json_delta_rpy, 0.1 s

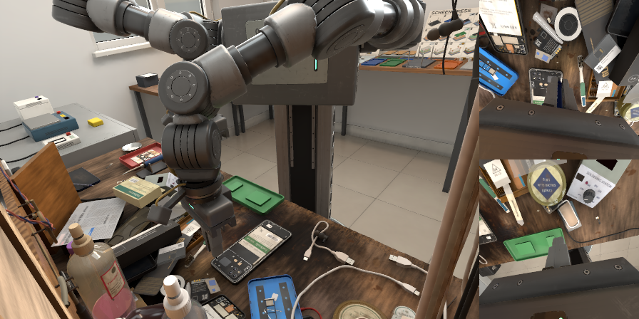R 367 -140 92, 0 0 -100, -42 -91 0, 0. L 587 -32 43, 0 0 -100, -53 -85 0, 8. Base. Camera 915 199 425, -80 -38 -47, -37 92 -11

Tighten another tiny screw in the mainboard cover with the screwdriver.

{"left": {"rotation": {"roll": 0.0, "pitch": -0.1, "yaw": -12.7}, "grip": 0.00}}
